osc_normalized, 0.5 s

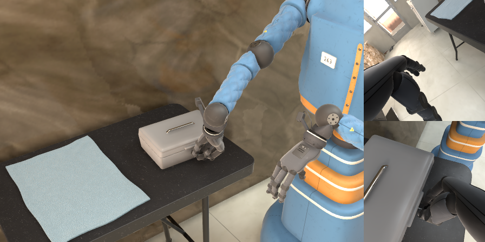R 627 -145 38, 46 -43 -77, -85 4 -53, 1, tips 16 39 124, 24 55 126, 6 59 124, -13 40 66. L 541 172 87, 0 0 -100, -100 0 0, 96, tips 17 13 122, 29 -106 123, 6 -107 125, -18 -107 121. Camera 1315 779 895, -48 -70 -54, -82 57 -1

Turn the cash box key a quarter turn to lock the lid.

[-0.013, 0.000, 0.000, -0.026, -0.178, -0.139, 1.00, 0.026, 0.148, -0.099, -0.010, -0.086, -0.048, 0.000, -0.065, -0.039, 0.000, 0.000, -0.023, 0.000, 0.000, 0.000, 0.000, 0.000, 0.000, -1.00, 0.000, 0.000, 0.000, 0.000, 0.000, 0.000, 0.000, 0.000, 0.000, 0.000, 0.000, 0.000]
